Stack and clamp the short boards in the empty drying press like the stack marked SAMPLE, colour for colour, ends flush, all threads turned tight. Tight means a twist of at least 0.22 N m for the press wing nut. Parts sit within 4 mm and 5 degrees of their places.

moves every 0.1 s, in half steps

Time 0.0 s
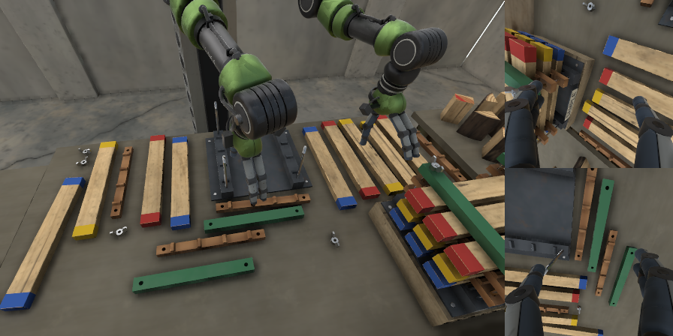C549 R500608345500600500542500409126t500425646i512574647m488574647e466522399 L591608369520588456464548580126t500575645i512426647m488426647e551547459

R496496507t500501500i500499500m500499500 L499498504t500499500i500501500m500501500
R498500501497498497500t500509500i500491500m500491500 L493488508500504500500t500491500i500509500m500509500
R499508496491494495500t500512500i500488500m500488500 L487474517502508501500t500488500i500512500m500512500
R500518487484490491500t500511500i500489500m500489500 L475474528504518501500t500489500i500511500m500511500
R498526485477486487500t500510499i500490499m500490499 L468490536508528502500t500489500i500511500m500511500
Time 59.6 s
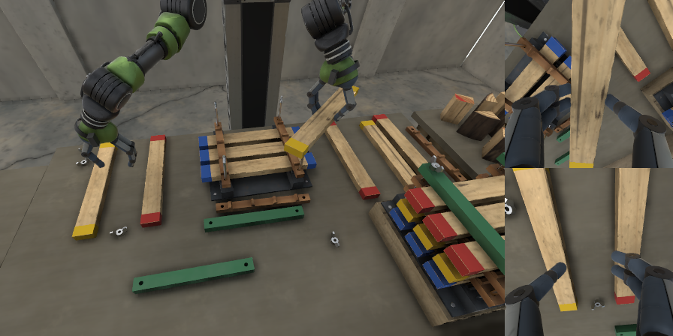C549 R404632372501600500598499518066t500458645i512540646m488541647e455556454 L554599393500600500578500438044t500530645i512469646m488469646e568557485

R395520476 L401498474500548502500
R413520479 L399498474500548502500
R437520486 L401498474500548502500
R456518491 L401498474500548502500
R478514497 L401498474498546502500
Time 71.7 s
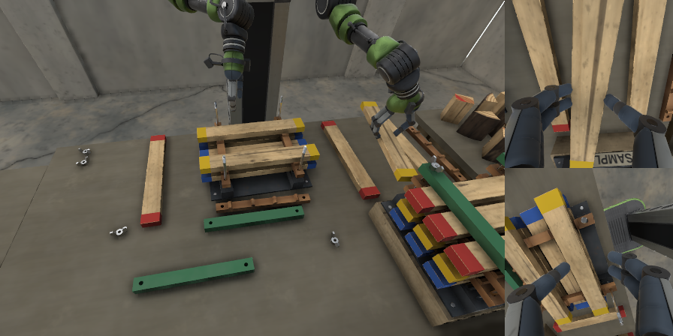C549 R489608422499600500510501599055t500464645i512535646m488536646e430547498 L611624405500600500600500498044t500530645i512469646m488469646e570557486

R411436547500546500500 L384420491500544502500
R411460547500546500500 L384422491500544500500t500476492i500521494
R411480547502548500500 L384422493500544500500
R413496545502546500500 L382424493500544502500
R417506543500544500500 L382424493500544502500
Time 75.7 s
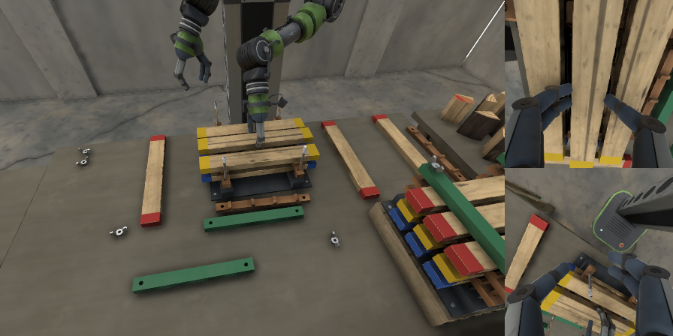C549 R457604438500600500562500578055t500464645i512535646m488536646e435531529 L508627397500600500519500402044t500530644i512469646m488469646e560556479

L500522502t500482495i500516496m500516496
Lt500494499i500505499m500505499
L502506500500500498500t500501500i500499500m500499500
Lt500502500i500498500m500498500
L502500502t500502500i500498500m500498500
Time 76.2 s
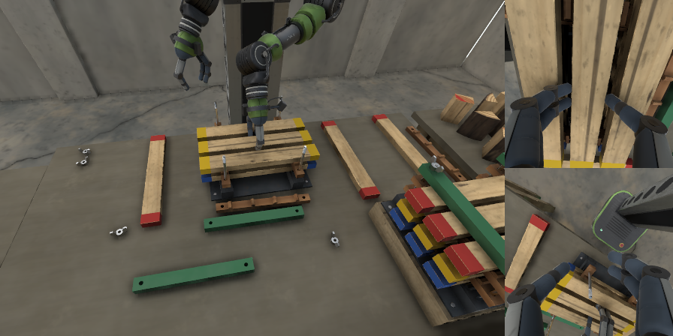C549 R457604438500600500562500578055t500464645i512535646m488536646e435531529 L508629397500600500519500402047t500532645i512467646m488468646e560556478

hold
Li500498500m500498500
hold
Lt500502500m500497500
Li500497500
hold
Lm500496500
Lt500502500i500496501
R508496492500498500500t500504500i500495500m500495500 L504490502
R517494477498494500500t500504500 L506472502m500495501
R533488454498488498500t500504500 L522454503500494502500t500502500i500496500
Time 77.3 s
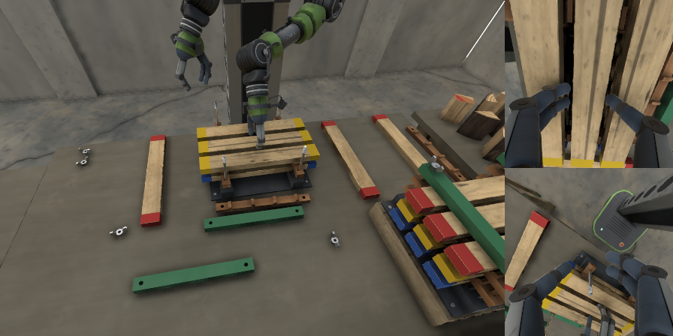C549 R459603435500600500561500579048t500467645i512532646m488532646e435532527 L508627397501600501519500402052t500534645i512465647m488464647e560556479

R548486433498482498500t500504500i500495500m500495500 L548444505498486502500i500499499m500500501
R561484411498476498500t500504500i500495500m500495500 L582450507500476502500t500496501i500505500m500509500
R572486396498470498500 L612466510500468502500t500496501i500508500m500511500
R577490388498468496500t500500501i500499500m500499500 L628480511500464502500t500496501i500505500m500506500
R581496384498466496500t500506499i500495499m500496499 L636492512498462502500t500496501i500505500m500504500
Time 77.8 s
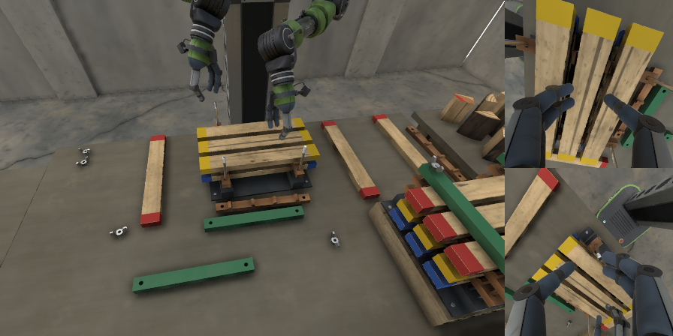C549 R472601416502600499545500589040t500470645i512527646m488527646e440544512 L527619399498600500537501407042t500531646i512470647m488472647e567557486

R579506384498468496500t500502500i500499500m500499500 L638496512498462502500t500497499m500503499
R579518386496468496500t500506499i500496499m500496499 L637498514498460502500t500490497i500508498m500509498
R577528388496468496500t500499501i500501501m500501501 L637498514498460500500t500497499i500502499m500503499
R575536388498468496500t500499501m500501501 L637500514498460500500t500493499i500505499m500505499
R575538388498468494500 L637502514498460500500t500503502i500499501m500496501
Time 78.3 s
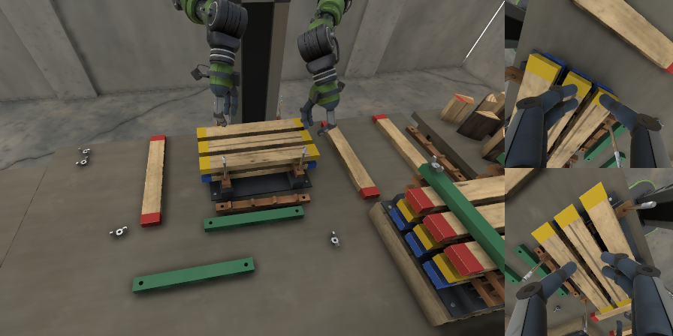C549 R488606392505600499523500597036t500473645i512526647m488526647e451554490 L555619401497600498562501421028t500523644i512476645m488478646e572557497

R575540388498468494500 L637506514498460500500
R574542390498470494500 L637512514498462500500i500498501m500496501
R574544392498470496500 L635516514498462500500t500502500
R572546392498470496500 L635520516498462500500
R570552394498470494500 L633520514498460500500
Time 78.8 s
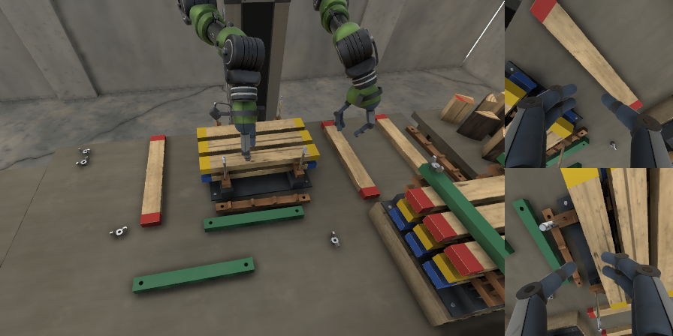C549 R503616369508600501501499600036t500473646i512526647m488526647e462557467 L584622403496600496581501441035t500527645i512474647m488474647e569556502

R564562403498472494500 L633522514498460500500
R555578421498476496500 L634520512498460500500
R541588440498482496500 L635522514498462500500
R528588460498488498500 L635520514498462498500
R515576477 L635520514498462498500
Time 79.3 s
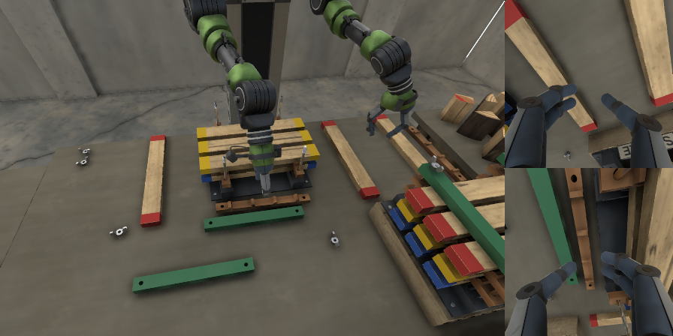C549 R513632354510599502487499599036t500473646i512526647m488526647e470554448 L612627406496600494594501466035t500527645i512474647m488474647e567557496

R509558488498496498500 L635522514496460498500
R504540494 L636522512496460498500
L636520512498460498500
R500510500 L636520512498462498500
L636520512498462498500
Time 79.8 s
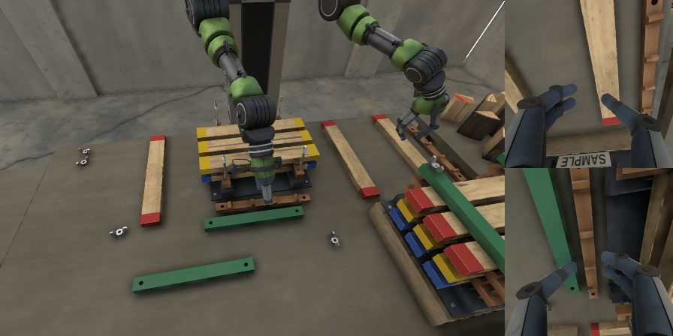C549 R514639353511599502485500599036t500473646i512526647m488526647e472553443 L640631408499600491600501493035t500527645i512474647m488474647e573557485

L632520512498462498500
L626518511498464498500
L613516513498466498500
L597516512498472498500
L576518508498478498500
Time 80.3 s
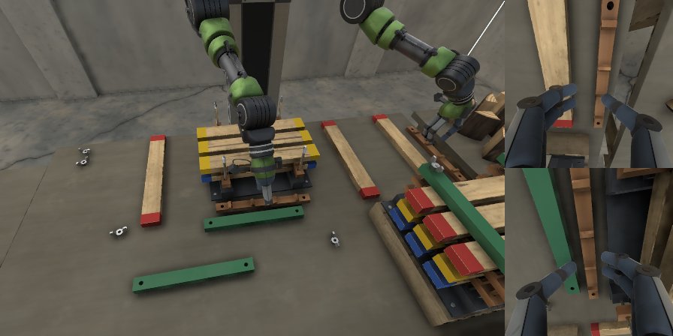C549 R515639353511599502485500599036t500473646i512526647m488526647e472553443 L664636410501599490599500517035t500527645i512474647m488474647e586554472

L550522507498484498500
L526520503
L512512503
hold
hold
L498498502500500500500
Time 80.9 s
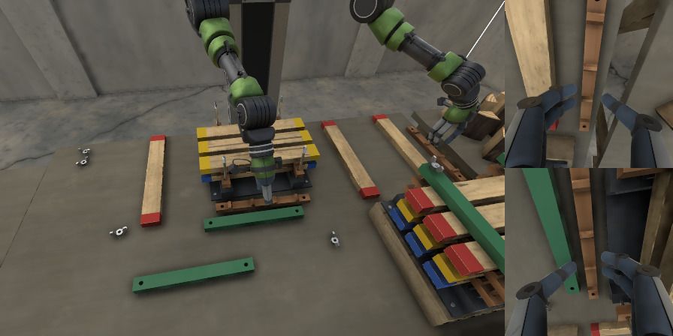C549 R515639353511599502486500599036t500473646i512526647m488526647e472553443 L669639411502599489597500523035t500527645i512474647m488474647e592552468

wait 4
R496498502 L496496502
L494496502
hold
R496498502
hold
hold
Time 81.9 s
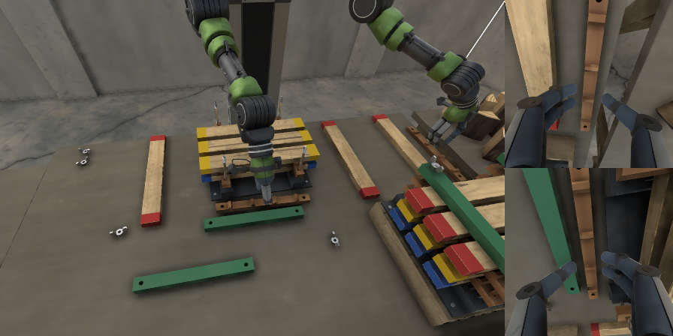C549 R514639353511599502486500599036t500473646i512526647m488526647e472553444 L669639411502599489597500523035t500527645i512474647m488474647e592552468

hold
R498514502 L500514502
R498532504500500502500 L500530502
R498548504 L500546502
R498552504t500504500i500495500m500495500 L498550502t500496500i500504500m500504500
R498546504t500505500i500494500 L498546502t500490500i500505500m500505500
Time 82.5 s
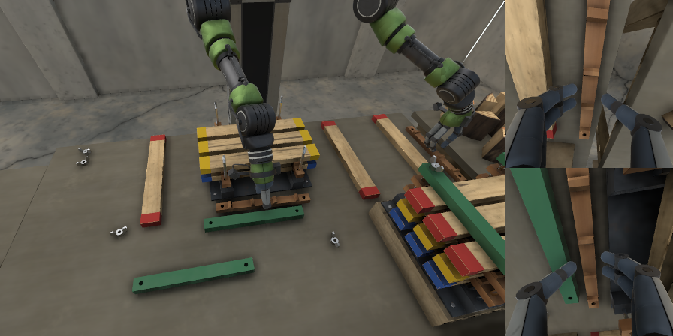C549 R514645353510600502485500599035t500474646i512525647m488526647e474552441 L669645411502599490597500523034t500526645i512475647m488475647e595551466

R498536502t500505500m500494500 L498534502t500495500i500505500m500505500
R498520502t500505500i500494500m500494500 L498520502t500495500i500505500m500505500
R498510502t500505500i500495500m500494500 Lt500500501i500505500m500505500
Rt500502499i500498499m500498499 Lt500499500i500501500m500501500
Rt500510496i500492497m500493497 Lt500490497i500507498m500506498
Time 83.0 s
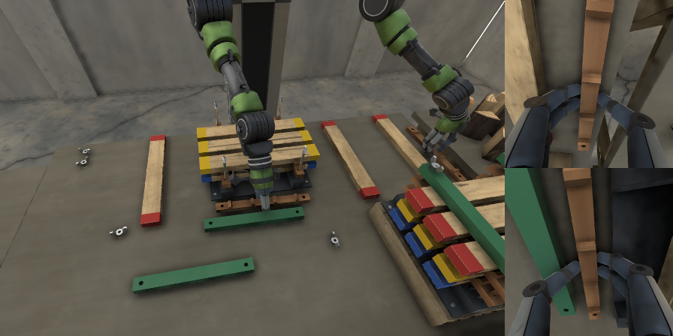C549 R514650353510600501485500599021t500480646i512519647m488519647e475551438 L669650411502599489597500523022t500520646i512481647m488481647e597549464

Rt500517492i500487494m500488494 Lt500481491i500512495m500512495
Rt500518492i500486495m500487495 Lt500480490i500514494m500514494
Rt500519492i500485495m500486495 Lt500482492i500515495m500514495
Rt500520491i500483494m500483494 Li500516494m500516494
Ri500482493m500483493 Lt500481492i500518493m500518493
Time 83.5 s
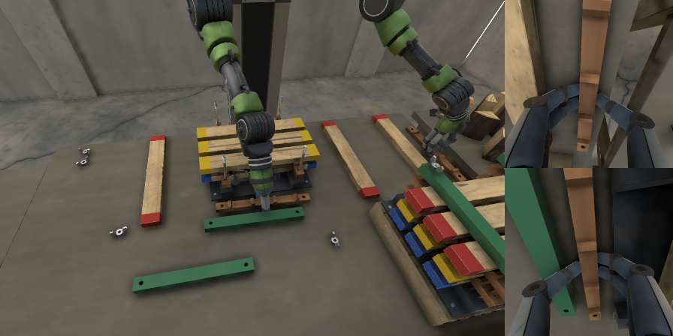C549 R514650353510600502485500599018t500483644i512518646m488518646e475551438 L669650411502599489597500523018t500516644i512481646m488481646e597549464

Rt500521490m500482493
R498490502 L496488502
R498474502 L492472504
R498448502 L480452505502500500500
R496422504500502498500 L462436506
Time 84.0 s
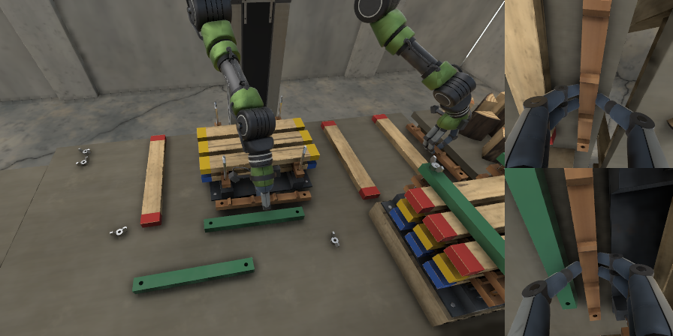C549 R514646353510600502486500599018t500483644i512518646m488518646e474552440 L668646411502599490597500523018t500516644i512481646m488481646e594551466

R494396508500504498500 L437426508504500500500
R491376510500506500500 L417420511504502500500
R491364510500508500500 L403420512504502502500
R491358512500510500500 L397420514506502502500
R489358513502512500500 L395422514506502502500
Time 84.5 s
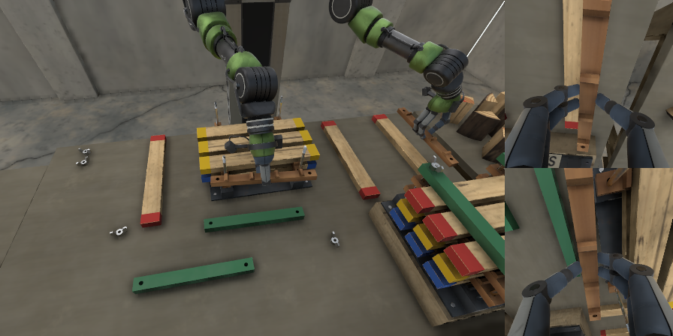C549 R513620355510599500491500600018t500483644i512518646m488518646e470555450 L650630413502600493598500522018t500516644i512481646m488481646e580556477

R487358515502516500500 L395422512506502502500
R481380521502524500500 L395424514506502502500
R474418531500534500500 L395424514506502502500
R466456540502542500500 L397426514506502502500
R463482546502548500500 L403428512506502502500
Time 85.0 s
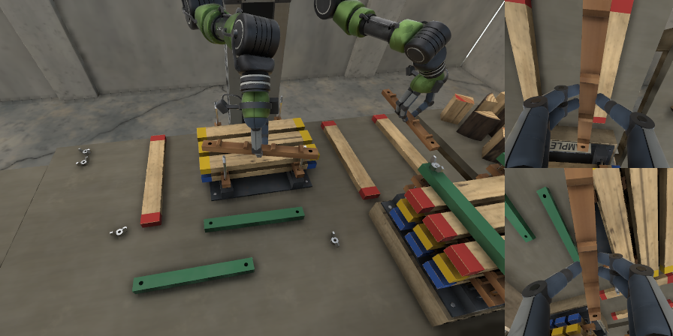C549 R508601360511599499512500599018t500483644i512518646m488518646e468556455 L629614416501600497598500520018t500516644i512481646m488481646e570557489

R461492546502550500500 L413436511
R461498546500550502500t500520491i500481492 L425446510504502502500
R461500544500550502500 L439456509
R461500544500550502500 L456466505
R461498546500550500500 L470478504502500502500
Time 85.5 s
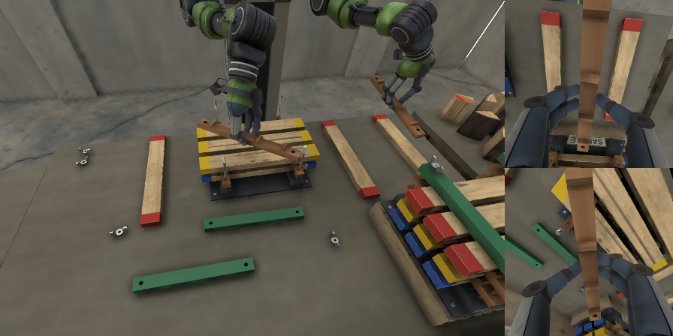C549 R500600369509599496546500589018t500483644i512518646m488518646e464557463 L615605417500600499598500519018t500516644i512481646m488481646e567557495

R461498546502550500500 L484488503
R461498546502550500500
R461498544502548500500
R461500546500548500500
R461500546500548500500
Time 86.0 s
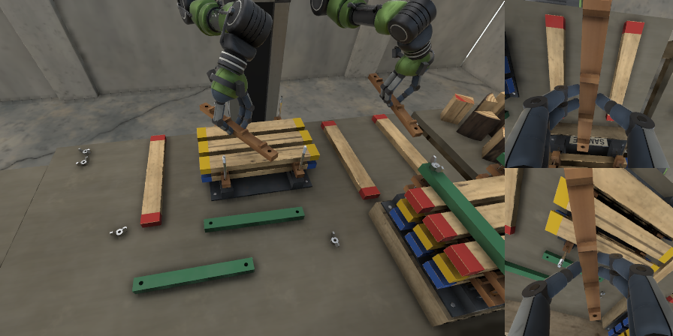C549 R492600378508599493574499567018t500483644i512518646m488518646e461557469 L614604418500600500598500519018t500516644i512481646m488481646e567557495

R461500546500550500500
R461498546502550500500
R463500544502550500500
R463502544502548502500
R466506540500544502500
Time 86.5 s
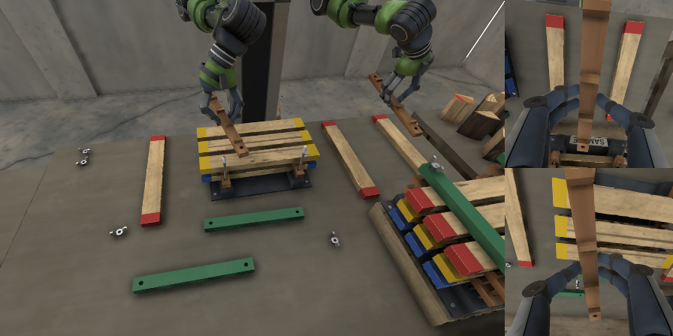C549 R485601387505599491593498537018t500483644i512518646m488518646e458557474 L614604418500600500598500519018t500516644i512481646m488481646e567557495

R470508534500538500500
R476512529500530500500
R483516521500522500500
R489518515502514500500
R494512508 Lt500482493i500519493m500519493
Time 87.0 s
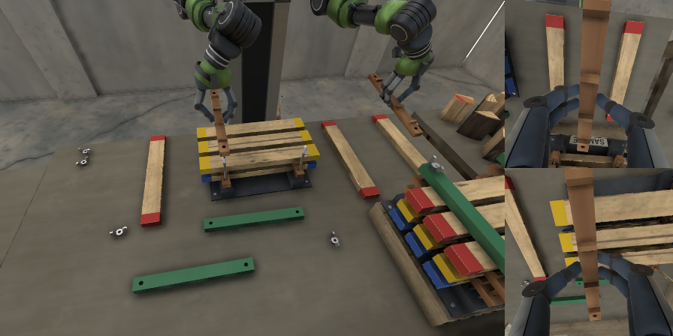C549 R480604392504599490598498520018t500483644i512518646m488518646e457557477 L614604418500600500598500519018t500516644i512481646m488481646e567557495

hold
hold
Li500518493m500517493
R500500504
Lt500482493i500516494m500515494
hold
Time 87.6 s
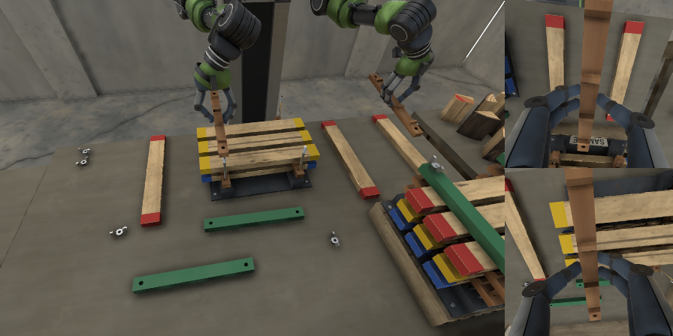C549 R480604392504599491598498519018t500483644i512518646m488518646e457557477 L614604418500600500598500519018t500517645i512482646m488482646e567557495

Lt500483494
hold
Lt500484494i500515495m500514495
hold
Li500514495m500513495
